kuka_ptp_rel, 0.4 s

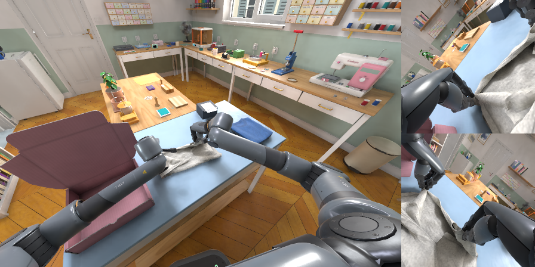R joints 31 50 -41 112 39 -54 27, 611 -119 80, 14 9 -99, 85 50 17, 0, tips 15 38 125, 24 51 125, 6 51 125, -13 48 121. L joints 36 36 -55 107 9 -83 64, 594 91 44, 9 13 -99, -100 -3 -9, 0, tips 16 -39 124, 24 -52 126, 6 -48 124, -13 -48 121. Torso joints 579. Base. Head -14 43. Camera 130 -21 579, 71 -18 -68, -25 -97 0

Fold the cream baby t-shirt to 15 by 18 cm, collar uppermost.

R: PTP_REL {A1 -8.84, A2 2.31, A3 1.22, A4 4.07, A5 -4.25, A6 8.69, A7 -1.38}
L: PTP_REL {A1 -2.91, A2 0.27, A3 -1.56, A4 1.36, A5 -6.27, A6 1.56, A7 4.19}
